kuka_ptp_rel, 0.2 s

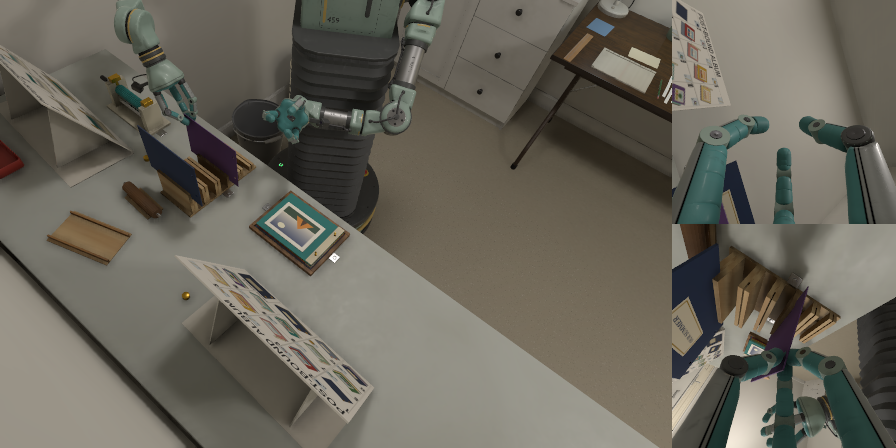R joints 59 92 -66 111 -86 63 32, 419 -410 161, 36 46 -81, -79 61 -1, 0, tips 0 -9 146, 7 4 145, -5 4 146. L joints 47 -4 -94 91 69 105 88, 489 -155 251, 81 -15 57, -40 56 72, 39, tips 0 28 146, 24 -14 146, -24 -14 147. Torso joints 362. Base. Camera 1270 -103 968, -56 9 -82, -2 99 12

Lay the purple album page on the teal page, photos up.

R: PTP_REL {A1 1.34, A2 -0.09, A3 1.74, A4 0.34, A5 -0.44, A6 2.82, A7 1.26}
R: GRIP(31.1)
R: SET_thumb({thumb_x 0.0, thumb_y 7.6, thumb_z -7.2})
R: SET_index({index_x -7.9, index_y -4.4, index_z -9.5})
R: SET_middle({middle_x 8.0, middle_y -4.8, middle_z -10.2})
L: GRIP(39.6)
